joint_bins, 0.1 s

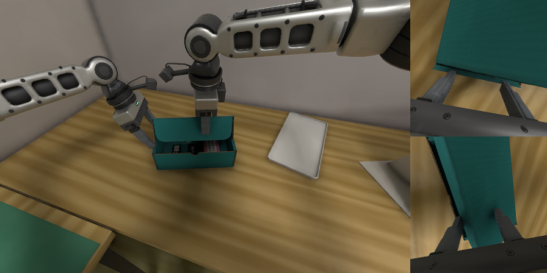R joints 110 16 -106 90 100 -78 -19, 478 -29 968, 17 0 -99, 99 -2 17, 56. L joints 86 39 -88 84 104 -74 -49, 508 129 905, -1 -38 -92, -100 1 0, 80. Torso joints 363. Base. Head -4 43. Camera 121 -6 1242, 73 -5 -68, -7 -100 0

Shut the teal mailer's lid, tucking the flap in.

129 129 124 140 116 135 141 128 128 128 128 128 128 128 128 186 128 128 128 128 128 128
